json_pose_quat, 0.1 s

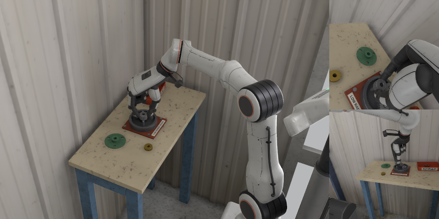R 583 -202 829, 0 0 -100, 87 50 0, 11, tips 21 43 176, 22 88 178, 10 64 89, -14 60 80, -31 60 73. Camera 17 874 1880, 31 -70 -65, -91 -42 2
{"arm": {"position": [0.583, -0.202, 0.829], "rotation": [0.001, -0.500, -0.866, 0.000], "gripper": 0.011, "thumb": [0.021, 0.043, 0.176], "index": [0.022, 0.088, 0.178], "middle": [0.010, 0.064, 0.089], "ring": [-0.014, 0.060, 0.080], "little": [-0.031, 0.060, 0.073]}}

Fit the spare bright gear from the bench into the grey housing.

{"arm": {"position": [0.583, -0.202, 0.817], "rotation": [0.001, -0.500, -0.866, 0.001], "gripper": 0.000, "thumb": [0.023, 0.061, 0.171], "index": [0.025, 0.071, 0.173], "ring": [-0.014, 0.060, 0.079], "little": [-0.030, 0.059, 0.073]}}
